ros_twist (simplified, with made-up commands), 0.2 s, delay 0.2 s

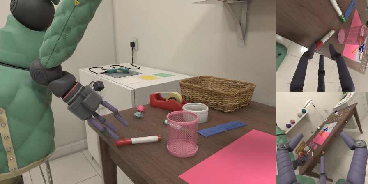R 427 -90 317, 56 83 -9, 82 -56 -10, 102. L 252 318 52, 27 63 -73, 29 67 68, 42. Camera 773 74 321, -82 50 -27, 53 85 -4

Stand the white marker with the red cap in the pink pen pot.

right_twist: {linear: {x: 0.000, y: 0.000, z: 0.000}, angular: {x: 0.00, y: 0.00, z: 0.00}}
right_gripper: {position: 0.102}
left_twist: {linear: {x: 0.000, y: 0.009, z: -0.043}, angular: {x: 0.00, y: 0.00, z: 0.00}}
left_gripper: {position: 0.042}
